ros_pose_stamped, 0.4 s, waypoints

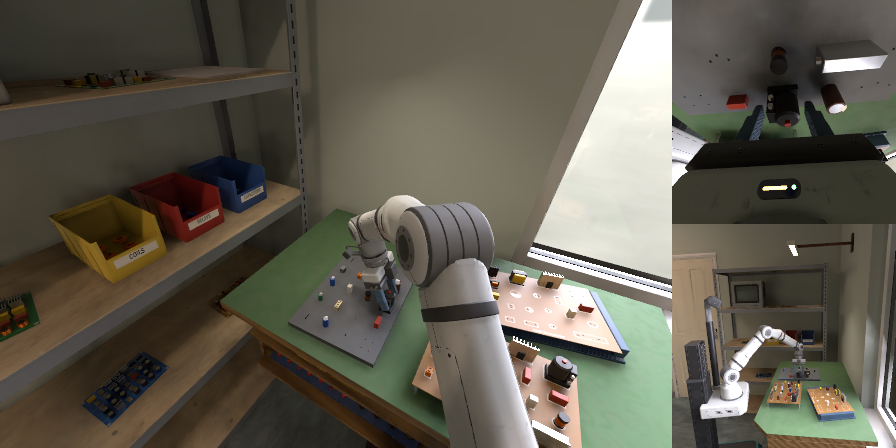R 597 205 52, -8 -37 -93, 98 -21 0, 58. Base. Camera 9 177 659, 81 25 -54, 30 -96 0
pose: {position: {x: 0.5966, y: 0.2050, z: 0.0516}, orientation: {x: 0.763, y: 0.617, z: -0.150, w: 0.121}}
gripper: {position: 0.0581}
base: {forward: 0.0000, left: 0.0000, turn_left: 0.000}

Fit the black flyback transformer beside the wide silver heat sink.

pose: {position: {x: 0.5967, y: 0.2050, z: 0.0514}, orientation: {x: 0.764, y: 0.617, z: -0.149, w: 0.121}}
gripper: {position: 0.0196}
base: {forward: -0.0001, left: 0.0000, turn_left: 0.000}
